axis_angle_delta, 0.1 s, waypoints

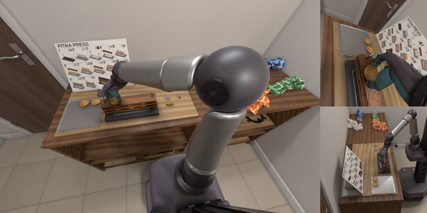R 453 307 132, 0 0 -100, 65 76 0, 50, tips 15 14 124, 24 79 125, 6 80 125, -10 41 61, -21 40 55. Base. Camera 15 142 599, 60 -11 -79, -17 -98 0

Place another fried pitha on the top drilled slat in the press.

position: 0.0 0.0 -0.1; gripper: 5.3; thumb: 0.0 -0.2 0.0; index: 0.0 0.3 0.0; middle: 0.0 0.2 0.0; ring: 0.0 0.0 0.0; little: 0.0 0.0 0.0
base: 0.0 0.0 0.0
